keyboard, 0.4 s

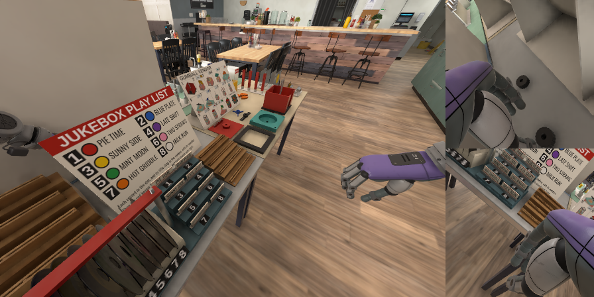R 330 325 190, 0 100 0, -90 -1 44, 14, tips 16 32 125, 21 61 126, 4 61 126, -13 62 122. L -483 403 370, -2 100 -3, -56 -3 -83, 41, tips 15 -19 125, 21 -75 125, 4 -75 125, -13 -76 121. Base. Head 6 42. Camera 495, 0 67 74, 100 0 0

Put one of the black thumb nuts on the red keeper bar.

L> f4
